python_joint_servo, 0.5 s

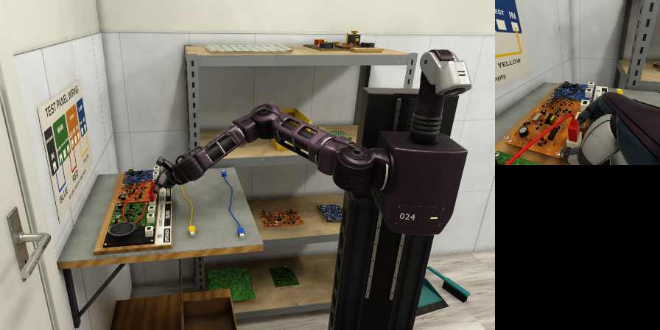R joints 72 138 -104 91 40 -67 160, -91 -740 914, 6 -68 -73, -98 -18 8, 20, tips 13 17 104, 13 63 106, 5 37 62, -8 34 54, -18 34 48. Torso joints 569. Base. Camera 964 -363 1434, -93 -7 -37, -8 100 2
arm.servo_j([1.255, 2.410, -1.819, 1.593, 0.705, -1.166, 2.799])
arm.gripper.move(0.020)
arm.move_thumb(0.013, 0.017, 0.104)
arm.move_index(0.013, 0.063, 0.106)
arm.move_middle(0.005, 0.037, 0.062)
arm.move_ring(-0.008, 0.034, 0.054)
arm.move_little(-0.018, 0.034, 0.048)
torso.move(0.569)
base.move(0.000, 0.000, 0.000)

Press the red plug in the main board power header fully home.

arm.servo_j([1.257, 2.418, -1.824, 1.586, 0.704, -1.154, 2.792])
arm.gripper.move(0.021)
arm.move_thumb(0.013, 0.016, 0.104)
arm.move_index(0.013, 0.063, 0.105)
arm.move_ring(-0.008, 0.034, 0.056)
arm.move_little(-0.017, 0.033, 0.050)
